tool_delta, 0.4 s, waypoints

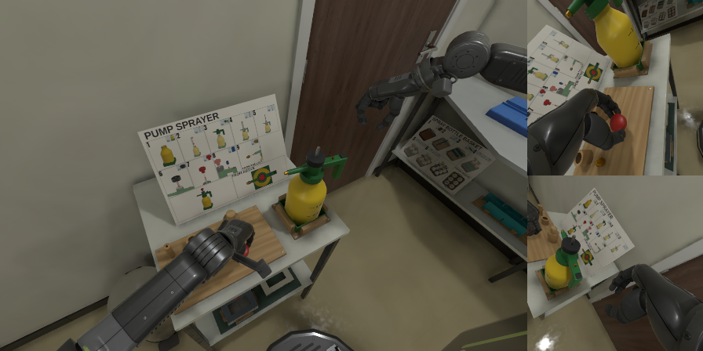R 293 402 525, 0 100 0, -86 0 51, 26, tips 15 26 125, 24 67 125, 6 67 125, -10 40 67, -21 39 60. L -35 640 282, 0 100 0, -35 0 -94, 28, tips 15 -25 124, 24 -68 125, 6 -68 125, -10 -40 61, -21 -39 55. Base. Camera 703, 3 76 64, 100 -3 0

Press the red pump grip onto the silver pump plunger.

R500500500500500500501t500500500i500500500m500500500r500500500l500499499 L508481407500500498485t503473491i498515496m500513495r500500497l500499497 B500500500
